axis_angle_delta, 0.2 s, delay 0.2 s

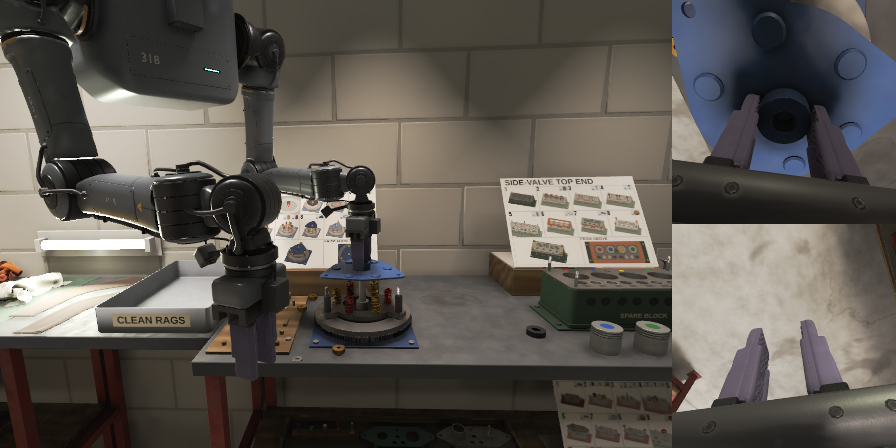R 478 -162 160, -1 0 -100, -27 96 0, 31. L 326 297 159, 1 1 -100, -27 96 1, 43. Base. Camera 842 -435 419, -62 76 -18, 78 63 -2

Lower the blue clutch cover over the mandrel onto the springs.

right position: 0.1 0.0 0.0
left position: 0.1 0.0 -2.6; rotation: -0.33 -0.83 0.44 0.1; gripper: 3.3
base: 0.0 0.0 0.0
